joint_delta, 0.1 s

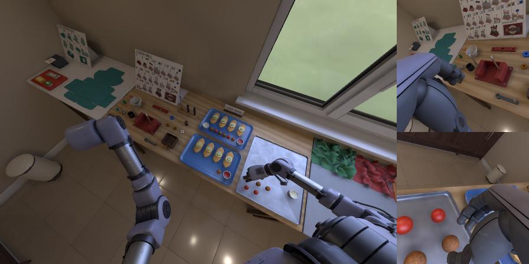R joints -35 48 105 83 -54 -84, 208 -386 54, 0 0 -100, 26 96 0, 43, tips 15 17 124, 23 76 126, 5 75 126, -11 40 66, -27 37 59. L joints 37 -18 97 -18 -96 -2, 608 165 390, 0 0 -100, -100 0 0, 96, tips 15 12 123, 26 -105 124, 5 -106 125, -16 -106 122, -40 -102 103. Torso joints 758. Base. Camera 219 -28 913, 44 -20 -88, -42 -91 0

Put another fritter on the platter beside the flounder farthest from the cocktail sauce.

R518471475486483481490t500505500i499495499m500494500r500500499l500500499
